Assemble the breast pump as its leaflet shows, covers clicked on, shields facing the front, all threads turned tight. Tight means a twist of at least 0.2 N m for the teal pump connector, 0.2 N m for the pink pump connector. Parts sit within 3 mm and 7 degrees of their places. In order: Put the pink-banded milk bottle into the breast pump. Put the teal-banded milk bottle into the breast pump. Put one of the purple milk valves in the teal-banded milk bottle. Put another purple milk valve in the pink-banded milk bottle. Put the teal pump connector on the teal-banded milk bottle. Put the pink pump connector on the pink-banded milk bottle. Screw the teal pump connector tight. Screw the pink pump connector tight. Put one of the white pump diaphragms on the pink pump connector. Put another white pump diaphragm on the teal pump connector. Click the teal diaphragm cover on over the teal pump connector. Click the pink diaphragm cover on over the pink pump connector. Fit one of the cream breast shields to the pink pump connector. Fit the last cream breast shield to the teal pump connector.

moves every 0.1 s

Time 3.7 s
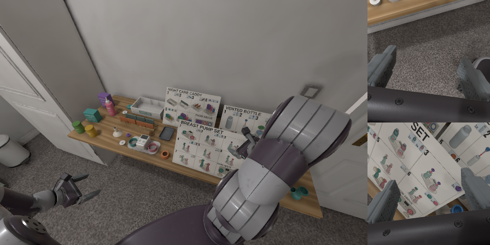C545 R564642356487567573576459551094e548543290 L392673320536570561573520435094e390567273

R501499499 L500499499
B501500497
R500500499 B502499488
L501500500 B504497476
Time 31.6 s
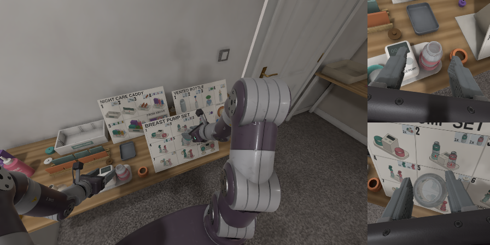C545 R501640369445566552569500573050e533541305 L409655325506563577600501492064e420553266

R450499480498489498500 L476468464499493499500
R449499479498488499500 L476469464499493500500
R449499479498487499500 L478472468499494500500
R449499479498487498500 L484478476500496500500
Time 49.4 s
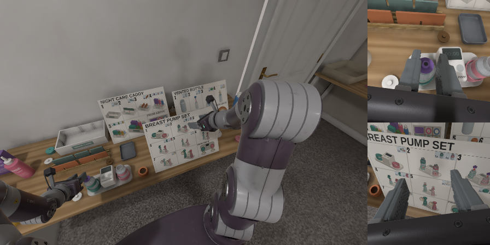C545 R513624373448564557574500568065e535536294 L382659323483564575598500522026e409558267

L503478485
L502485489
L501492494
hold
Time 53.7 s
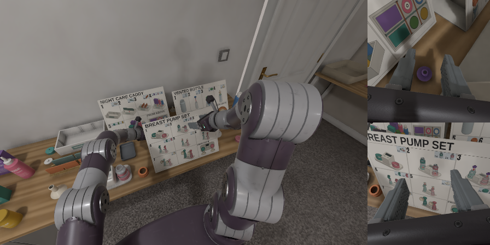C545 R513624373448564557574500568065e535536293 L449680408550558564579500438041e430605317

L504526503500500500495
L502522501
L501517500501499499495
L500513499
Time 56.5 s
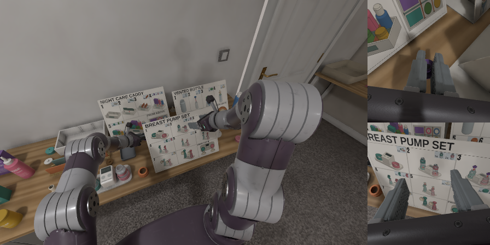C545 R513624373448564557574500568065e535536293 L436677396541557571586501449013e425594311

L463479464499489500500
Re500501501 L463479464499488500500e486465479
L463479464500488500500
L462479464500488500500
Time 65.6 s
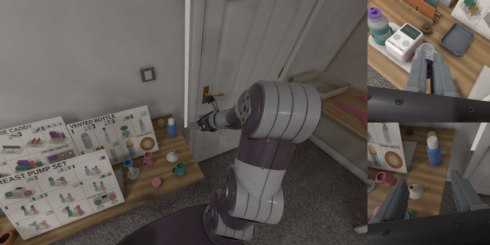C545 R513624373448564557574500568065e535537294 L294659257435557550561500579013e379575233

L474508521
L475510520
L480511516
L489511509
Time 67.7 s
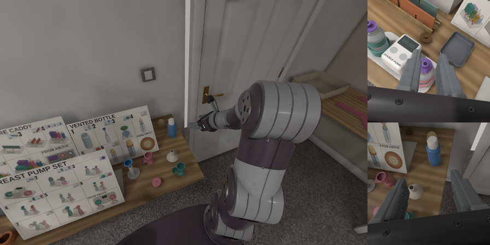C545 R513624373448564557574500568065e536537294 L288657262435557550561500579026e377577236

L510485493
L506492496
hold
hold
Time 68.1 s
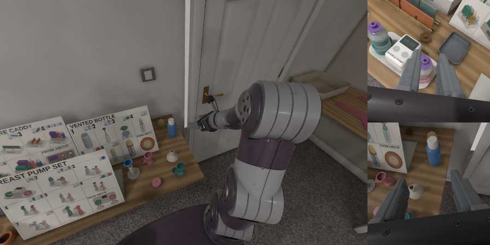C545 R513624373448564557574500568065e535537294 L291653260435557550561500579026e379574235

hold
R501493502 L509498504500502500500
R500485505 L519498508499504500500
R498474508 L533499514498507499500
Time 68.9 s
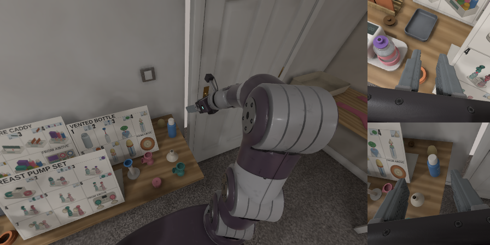C545 R510603381448564556574500568065e534534287 L318654272454565561581503559026e388564238

R496461513500501500500 L559501524493524496507
R497470510 L559500523492524496500
R499480507 L558501522492524497509
R500490503 L558501522493524498500
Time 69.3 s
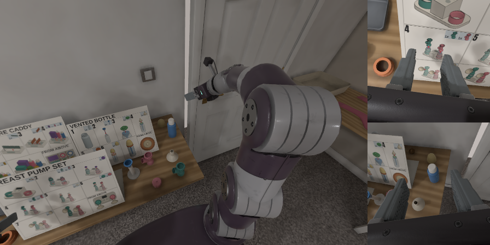C545 R509592385449565556574500567065e533534286 L342655281478573564596504528039e395557242

L558501522493524498507
L558501521492524498500
L557500520492524499506
L557500520492524500500
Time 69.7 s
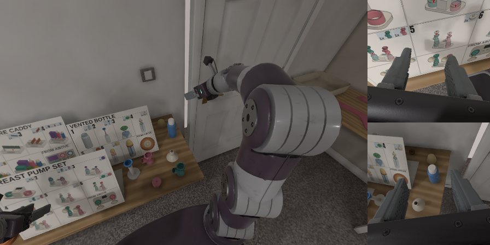C545 R509592385449565557574500567065e533533286 L366655291500581559600505494052e402552248

L557501520492524501507
L557501520492524501500
L556500519493523501506
L555500518493523502500
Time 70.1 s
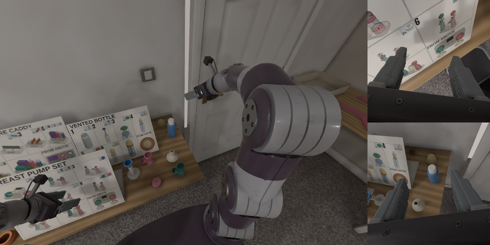C545 R509592385449565557574500567065e533533286 L389656299515587546592505460065e412547255

L555500518493524503507
L555500518494524503500
L554500518494524504505
L553500518494523504500
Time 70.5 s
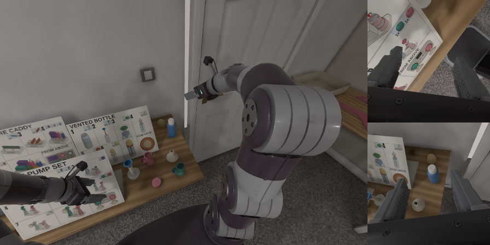C545 R509592385449565557574500567065e533533286 L412656307523593530572505431077e422544262

L554500518495523505500
L553500518496524505500
L553499518496524505500
L551499519496523506500
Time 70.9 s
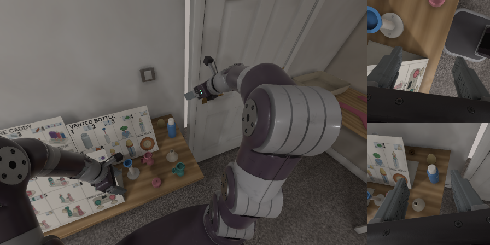C545 R509592385449565557574500567065e533533286 L434657316522596515544504410077e432543270

L552500519497523506503
L551500519497523506500
L552499520498524506500
L551499520499524506500
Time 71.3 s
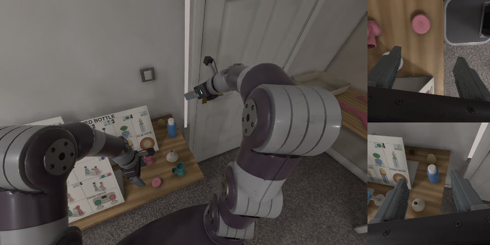C545 R509592385449565557574500567065e533533286 L456657324515599504511502401080e444545278

L551499520499523506500
L550501520500523506500
L550503521501523506500
L550507521501520506500
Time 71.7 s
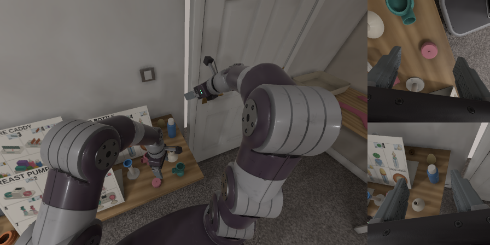C545 R509592385449565557574500567065e533533286 L477658334505600499477500403080e458551286

L548512520501517505500
L546517519501513503500
L542519517501508501500
L533515513501504500500
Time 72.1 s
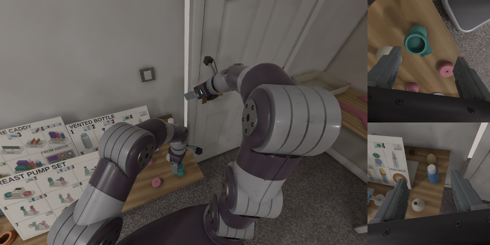C545 R509592385449565557574500567065e532533285 L495665341499600499462498408080e471562294

L522510508
L510505503
L503501500
hold
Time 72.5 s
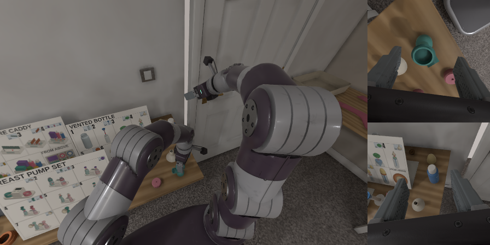C545 R508592385449565557574500567065e532533285 L499667343499600499461499408080e474566296

hold
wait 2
L499499499
R498499498
hold
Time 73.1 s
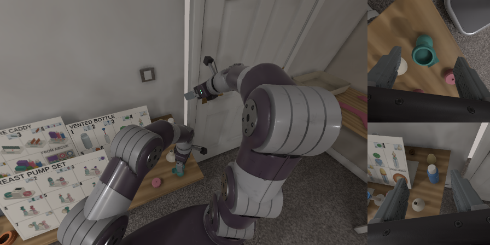C545 R508592385449565557574500567065e532533285 L499667343500600500461499408080e474566296

hold
hold
L497503501501500500490
L494508503501500500482
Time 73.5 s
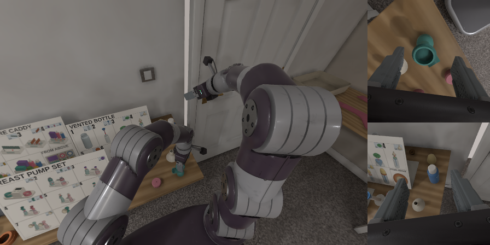C545 R508592385449565557574500567065e532533286 L498668344500600500461500408062e474566296

L491515506500500500500
L489519507500500500496
L491520506
L495518503
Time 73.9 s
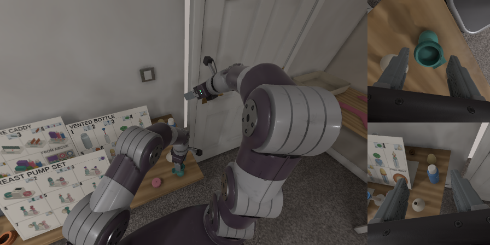C545 R508592384449565557574500567065e532533285 L495677347500600500461500408058e473571300

L498515500
L499511499
L500507499
L500504498
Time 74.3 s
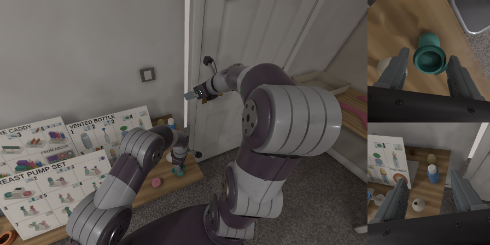C545 R508592384449565557574500567065e532533285 L495681347499600500461500408058e474575302

hold
hold
L499499499
L499499499500500500460
L499499499500500500460
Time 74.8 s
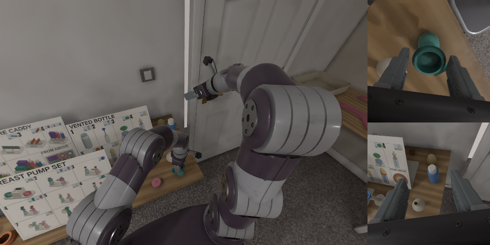C545 R508592384449565557574500567065e532533285 L495681347499600500461500408046e474575302

L500500499500500500460
L500500499500500500490
L500500499500500500490
L500499499500500500490
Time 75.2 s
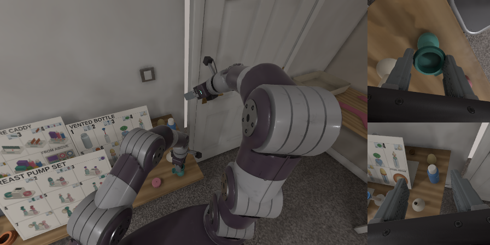C545 R508592385449565557574500567065e532533285 L495681347499600500461499408046e474575302

hold
hold
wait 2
R495505496501495497500 L499494499
R489512494503489493500 L498488498
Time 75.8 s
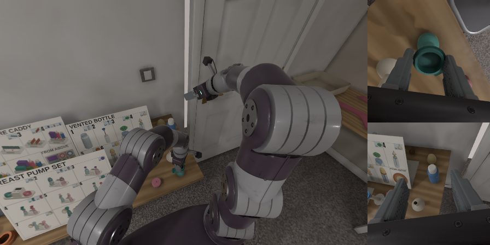C545 R508593384448565556572499569065e532534286 L495681347499600500461499408046e474575302

R482521491506479487500 L495479494500498499500
R477528488508469481503 L490473489500495497500
R474532487510462478500 L481470481500490495500
R473533487512458477506 L473471476499485494500
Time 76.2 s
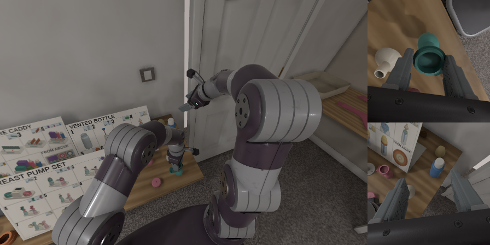C545 R499604380445573541535475591065e531535292 L490671342504600500469502405046e469565297

R474533486513455477500 L467471476499481492500
R475532487513455479509 L464471478499478491500
R476531487513454481500 L462471481500477491500
R477531487513453482503 L460471483501477490500
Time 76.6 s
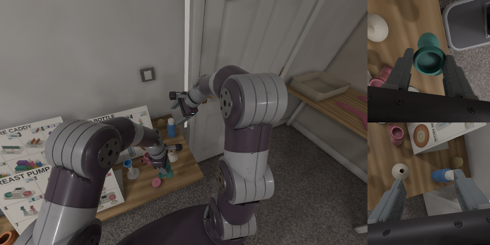C545 R488619375450584519461458582074e527538303 L476659333516599504499504400046e456551286

R477531488513454483500 L460471484501476490500
R477531488513453485503 L459471484502476490500
R477530489512452486500 L459471484503476491500
R478530489511452487500 L459470485504476491500
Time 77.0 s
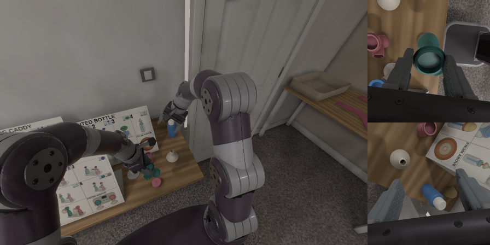C545 R479633370462592504411463525080e520543312 L459646327528595516535505406046e444541270

R479530489511452488500 L459471485504477492500
R479530490511452489500 L459471485505477492500
R479530491510451489500 L458471486506476492500
R479529491509451490500 L458471486506476493500
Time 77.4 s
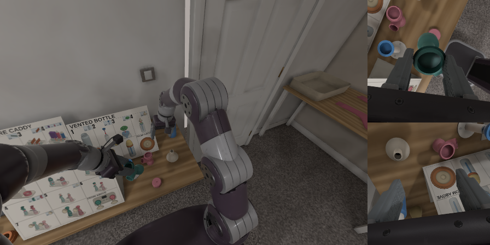C545 R470646367479598496414480453080e509550318 L441634321532588534565505424046e440536253

R478530491509450490500 L457471486506476493500
R478530492508452490500 L457471486507477493500e508493476
R478530492507457491500 L456470487508477494500
R478530492505465494500 L456470488508476495500
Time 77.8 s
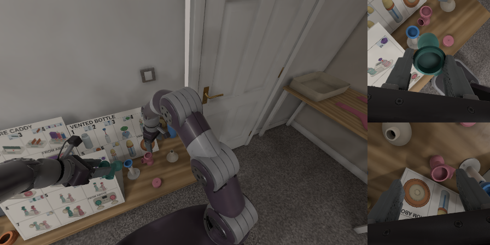C545 R461660363496600498465496406080e496559322 L423622315527580554587504451046e444535242

R482525493503478496500 L456472493509476496500
R487516495502489498500 L456474501509476497500
R494507497 L457477514509477497500
L459481525509479497500
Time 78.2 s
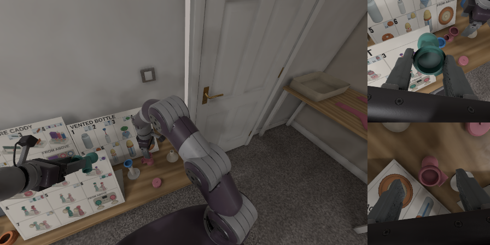C545 R455668361501600500487500401080e490565322 L404612316510571570599502484046e446535240

L461483531508483499500
L465485531506487500500
L474489524504492500500
R501499499 L483492515
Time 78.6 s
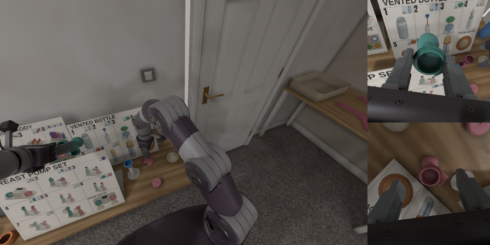C545 R455668361500600500486500401080e490565322 L390607328498565576600500503046e438535246

L492494507
hold
hold
hold
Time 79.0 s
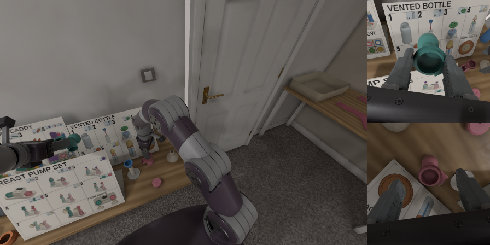C545 R455668361500600500486500401080e490565322 L388605330497564576600500504046e437535247

hold
hold
R502500500 L502499500
hold
R502499500
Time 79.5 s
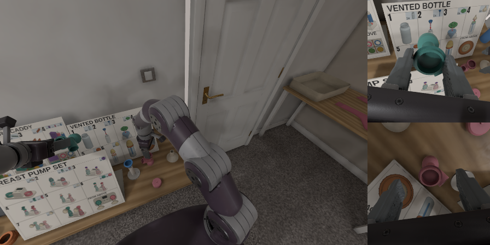C545 R455669361500600500486500401080e490565322 L388605330497565576600500504046e437535247

L502499499
hold
hold
R498504500500500500491
R495509500500500500483
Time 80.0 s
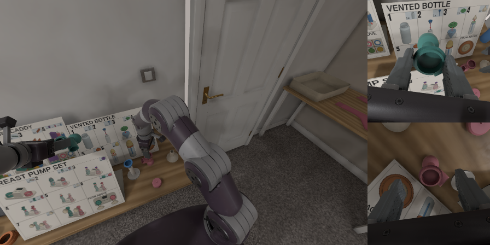C545 R455669362500600500486500401071e490566323 L388605330497564576600500504046e437535247

R491515501
R489520501500499501495
R492521501
R496519500
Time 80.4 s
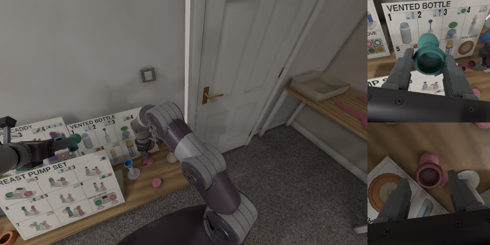C545 R451677362500600500487500401058e486572325 L388605330497565576600500504046e437535247

R499515499
R500511499
R501507499
R501504500
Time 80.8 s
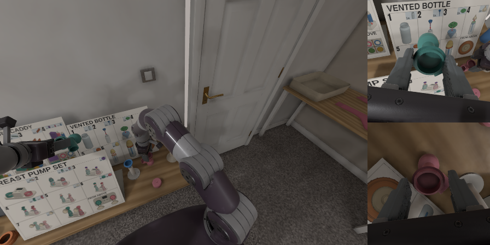C545 R450683362500600500487500401058e484576326 L388605330497564576600500504046e437535247

hold
hold
R501499499500500500460
R501499499500500500460
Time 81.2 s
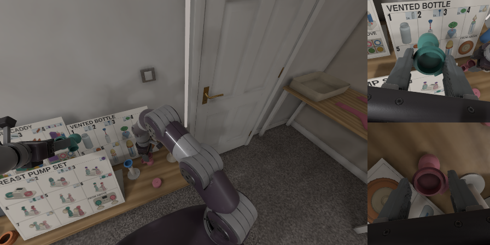C545 R450683362500600500487500401044e484576326 L388605330497565576600500504046e437535247

R501499499500500500460
R501499499501500500490
R501499500501500500490
R501499500500500500490
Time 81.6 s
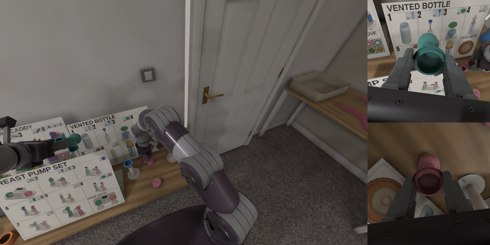C545 R450683362500600501487500401043e484576326 L388605330497564576600500504046e437535247

hold
hold
hold
hold
R501493499
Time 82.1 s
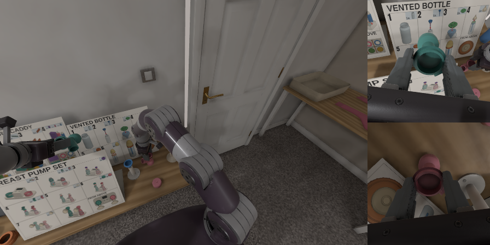C545 R450683362500600500487500401043e484576326 L388605330497565576600500504046e437535247

R502486499500502500500
R506476501499507501500
R512469503498514503500
R518467504496526506500
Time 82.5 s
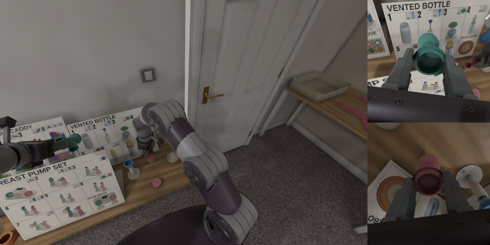C545 R453673363496600499472498404043e488570325 L388605330497564576600500504046e437535247

R523468506495537508500
R525469508493544509500
R524470508491548510500
R524471508491549510500
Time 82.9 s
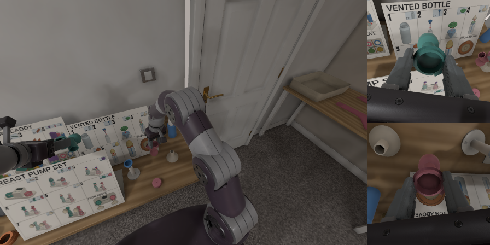C545 R462660366481598496419482443043e500559324 L388605330497564576600500504046e437535247

R524471509490550510500
R524471509489549511500
R525470509489549512500
R525470509489548512500
